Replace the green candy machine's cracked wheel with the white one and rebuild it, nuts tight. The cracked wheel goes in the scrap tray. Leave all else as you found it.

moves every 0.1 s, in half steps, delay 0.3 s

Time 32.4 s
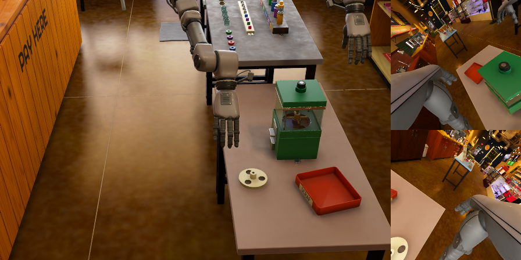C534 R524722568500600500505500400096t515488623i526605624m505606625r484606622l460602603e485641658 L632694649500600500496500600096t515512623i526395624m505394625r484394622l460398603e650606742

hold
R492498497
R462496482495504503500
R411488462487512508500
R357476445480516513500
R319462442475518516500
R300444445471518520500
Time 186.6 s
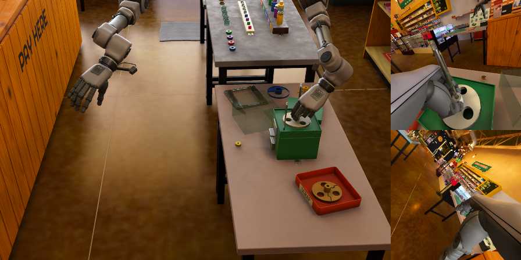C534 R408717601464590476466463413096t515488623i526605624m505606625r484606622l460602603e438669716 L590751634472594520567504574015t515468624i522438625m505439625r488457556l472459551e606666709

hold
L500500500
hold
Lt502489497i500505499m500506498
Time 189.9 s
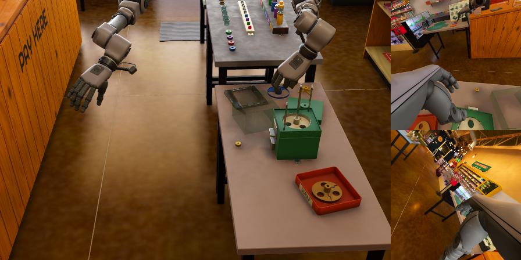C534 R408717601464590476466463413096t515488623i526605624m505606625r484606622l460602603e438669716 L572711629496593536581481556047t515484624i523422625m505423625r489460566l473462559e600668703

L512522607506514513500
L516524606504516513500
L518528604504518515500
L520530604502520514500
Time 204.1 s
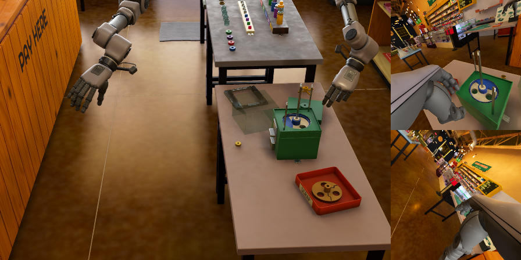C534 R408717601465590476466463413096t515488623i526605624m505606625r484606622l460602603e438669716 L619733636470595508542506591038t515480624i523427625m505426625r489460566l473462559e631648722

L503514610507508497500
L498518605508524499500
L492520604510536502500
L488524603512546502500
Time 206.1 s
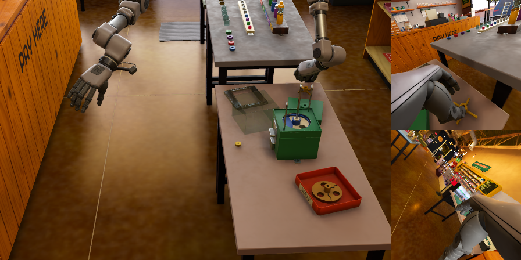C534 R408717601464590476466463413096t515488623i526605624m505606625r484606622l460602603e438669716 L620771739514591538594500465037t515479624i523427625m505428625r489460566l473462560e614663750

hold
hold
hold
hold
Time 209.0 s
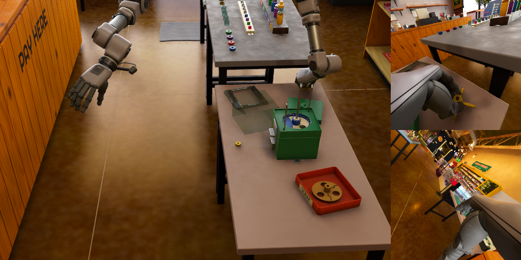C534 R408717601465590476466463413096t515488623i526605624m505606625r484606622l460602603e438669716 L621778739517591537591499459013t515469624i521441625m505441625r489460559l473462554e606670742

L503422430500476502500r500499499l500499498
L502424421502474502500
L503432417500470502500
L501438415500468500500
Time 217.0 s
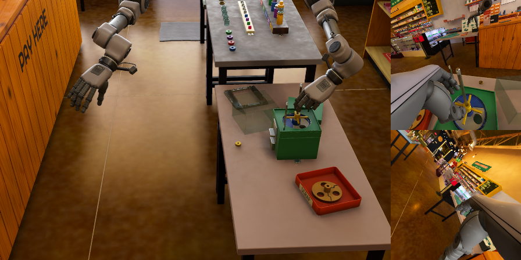C534 R408717601465590476466463413096t515488623i526605624m505606625r484606622l460602603e438669716 L593734630472592527576504565037t515480624i523427626m505427625r489460566l473462559e611661704

L500476500
L498490500
hold
L500500500
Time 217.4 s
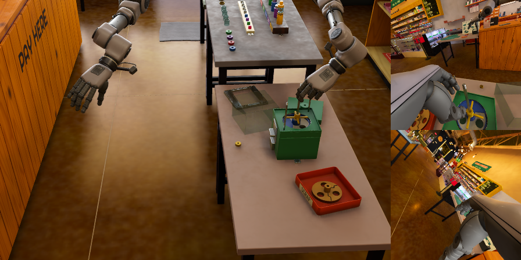C534 R408717601465590476466463413096t515488623i526605624m505606625r484606622l460602603e438669716 L594725629473592527576503565037t515480624i523427626m505427625r489460566l473462559e616659707

hold
Li500499500
Lt500506502i501492502m500495501r500501504l500501501
Lt500518502i502483502m500485502r501501521l501503513
Lt500527500i502475500m500475501r499477548l499492537
Lt500525497i502477497m500475499r496442549l493460547
Lm500482498r495441529l488440529
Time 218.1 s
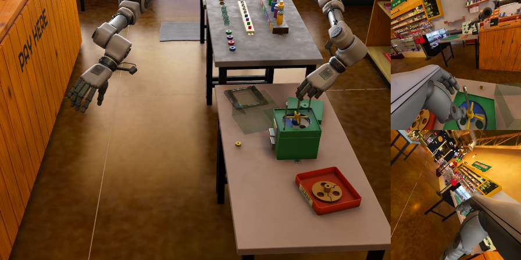C534 R408717601464590476466463413096t515488623i526605624m505606625r484606622l460602603e438669716 L594724629472592527576504565041t515481625i523424626m505426626r489460567l473462559e617658707

Lr497460506l489447504
Lr498483499
Lr499492499l498490496
L500492500t500497501i500503501m500503500r500503499l502509504
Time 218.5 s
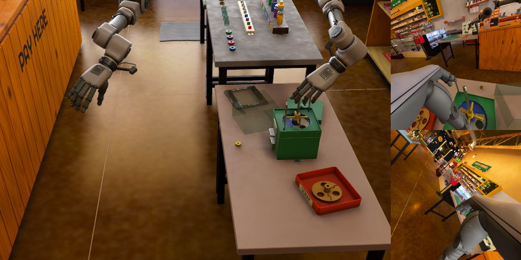C534 R408717601465590476466463413096t515488623i526605624m505606625r484606622l460602603e438669716 L594724629472592527576504565096t515511623i526395625m505396626r485405623l464416609e617658707

L500478500500502500500t500494501i499507501m500506500r501509499l502507504
L503458492500502498500t500491501i499509501m500509500r501511500l501506503
L505430483502500498500t500490501i499510500m500510500r501510500l501505502
L503414478504502501500t500490500i499509500m500511500r501510500l501507502
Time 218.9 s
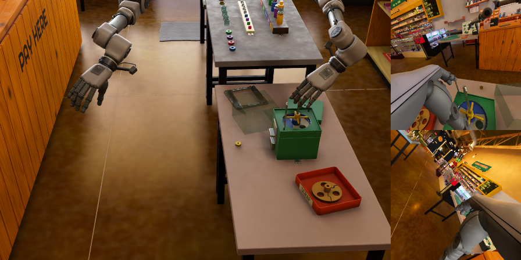C534 R408717601464590476466463413096t515488623i526605624m505606625r484606622l460602603e438669716 L593723629472592527576504565096t515512623i526395625m505395625r484396622l461401605e618658707

L499420482504506501500t500490500i499510500m500511500r501510500l502509501
L486434500500514502500t500489500i499510500m500511500r501510500l502509500
L472462534493522503500t500489500i499510500m500510500r501511500l502509500
L466490566488530502500t500490500i499510500m500510500r501511500l502509500
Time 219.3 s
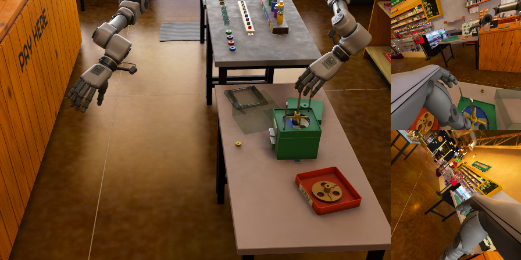C534 R408717601465590476466463413096t515488623i526605624m505606625r484606622l460602603e438669716 L594710627473592529576502564076t515499625i525409626m505407625r485411622l463411609e623653706

L463510585486532502500t500490500i499510500m500511500r501511500l502510500
L463520593484530502500t500490500i499511500m500511500r500505500l502509500
L464530600482528499500t500490500i499506500m500505500r500505500l501504500
L469538596482524497500t500496500i500505500m500505500l500502500
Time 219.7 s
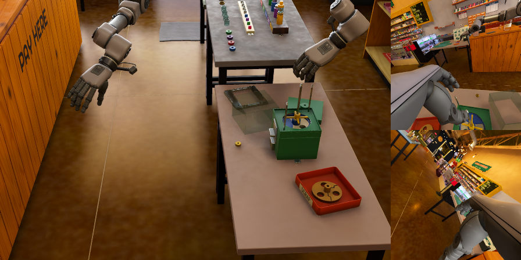C534 R408717601465590476466463413096t515488623i526605624m505606625r484606622l460602603e438669716 L588701635478594527587506549047t515485625i523423626m505423626r487426622l466426610e631646712

L471544595483522495500t500496500r500503500
L473552593483518495500t500496499i500504499m500502499
L474560587483514493500t500498500i500501500m500501500
L475568581485510492500
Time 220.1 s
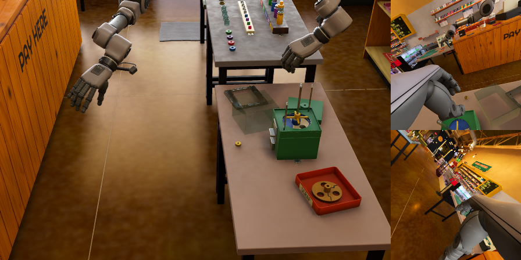C534 R408717601465590476466463413096t515488623i526605624m505606625r484606622l460602603e438669716 L582707653484597520594510531029t515475625i522432626m505431626r487432622l467432610e637640722

L477576573489506492500i500499500
L482584562489504490500
L484592548492500489500
L487598534493498491500
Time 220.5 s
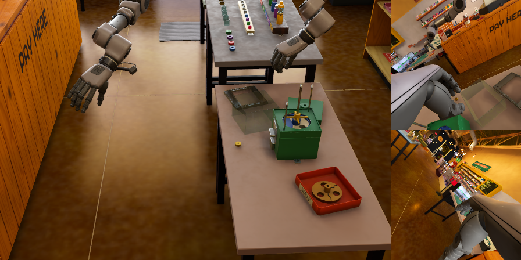C534 R408717601465590476466463413096t515488623i526605624m505606625r484606622l460602603e438669716 L577720672490599508598508519024t515473625i522434626m505433626r487433622l468432610e636642737

L491594519495500493500
L494582511497500493500
L497560506
L500536502498502498500
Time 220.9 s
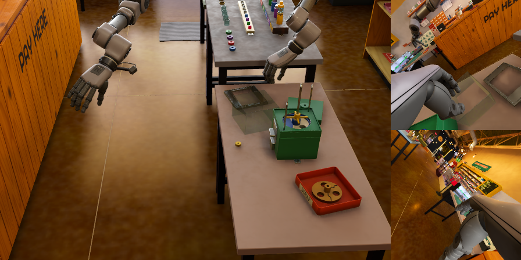C534 R408717601464590476466463413096t515488623i526605624m505606625r484606622l460602603e438669716 L573740683497600502598503518024t515473625i522434625m505433626r487433622l468432610e618659754

L502514498
hold
hold
hold
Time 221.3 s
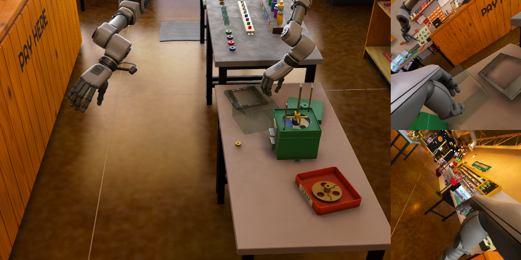C534 R408717601464590476466463413096t515488623i526605624m505606625r484606622l460602603e438669716 L573754684500600500598500518024t515473625i522434625m505433626r487433622l468432610e607666755

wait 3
L498512500500498500500
L498528498
L498548498
L500566500
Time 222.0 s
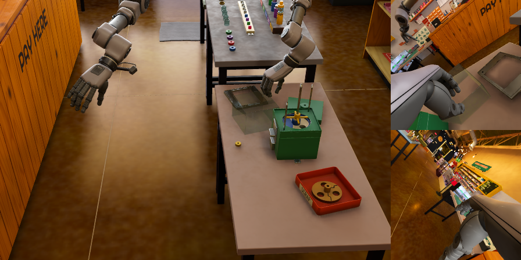C534 R408717601465590476466463413096t515488623i526605624m505606625r484606622l460602603e438669716 L573754684500600500598500517024t515473625i522434625m505433626r487433622l468432610e606667755

L500580502
L498582500
L498566498
L500552500
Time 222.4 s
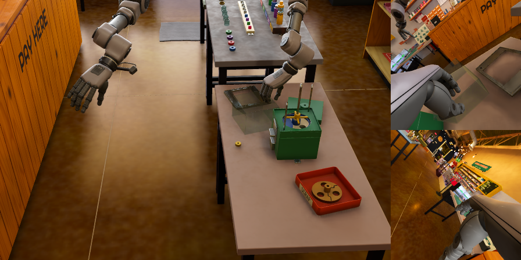C534 R408717601464590476466463413096t515488623i526605624m505606625r484606622l460602603e438669716 L573764684500600500598500518024t515473625i522434625m505433626r487433622l468432610e601671752

L502536502
L502522500
L500510500
hold
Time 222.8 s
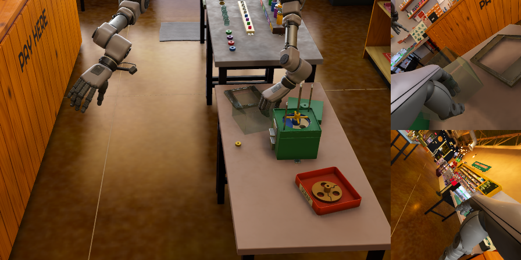C534 R408717601464590476466463413096t515488623i526605624m505606625r484606622l460602603e438669716 L573779684500600500598500518024t515473625i522434625m505433626r487433622l468432610e593675743

hold
Lt500497500i500502500m500502500r500502500l500502500
Lt500494500i500505500m500506500r500505500l501505500
Lt500494500r500505500l501505500
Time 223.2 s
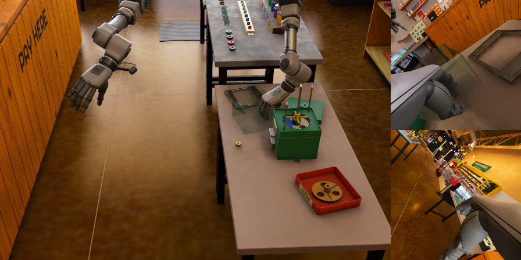C534 R408717601464590476466463413096t515488623i526605624m505606625r484606622l460602603e438669716 L573782684500600500598500518024t515473625i522434625m505433626r487433622l468432610e591676741

Lt500494500i500505500m500506500r500505500l501506500
Lt500495500i500505500m500506500r500505500l501506500
Lt500495500i499505500m500506500r500505500l501506500
Lt500494500i499506500m500506500r500505500l501506500
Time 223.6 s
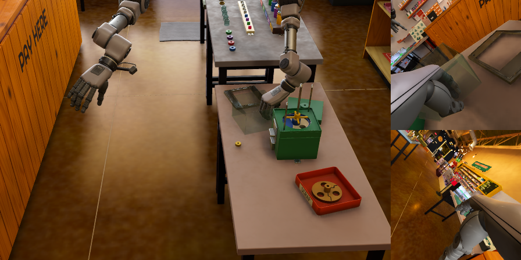C534 R408717601465590476466463413096t515488623i526605624m505606625r484606622l460602603e438669716 L573782684500600500598500518012t515466625i522439625m505440626r488439622l469438610e591676741

Lt500494500i499506500m500506500r500505500l501506500
Lt500499499i499506499m500504499r500505500
Lt502483493i499508496m500504497r501506500l501504500
Lt504467483i499515492m500507495
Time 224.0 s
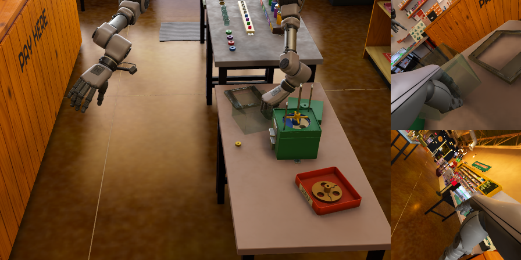C534 R408717601464590476466463413096t515488623i526605624m505606625r484606622l460602603e438669716 L573782684500600500598500518001t515461625i521444626m505446626r488444622l470445610e591676741

Lt507457474i498521489m500510494
Li498522489m500511494r501507496
L500498498t506460476r501509496
L500486500i498523488r501508496
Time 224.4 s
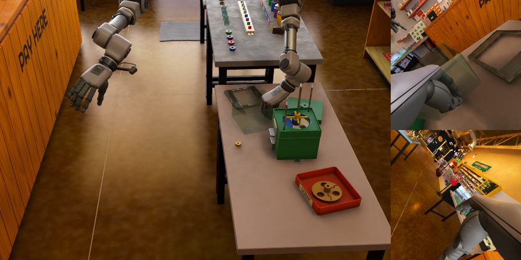C534 R408717601464590476466463413096t515488623i526605624m505606625r484606622l460602603e438669716 L573782684500600500598500518000t515459624i521446625m505448625r489449623l471449610e591676741

L500468500r501507497
L502440498500502500500
L505414497500504502500
L505398493500506502500
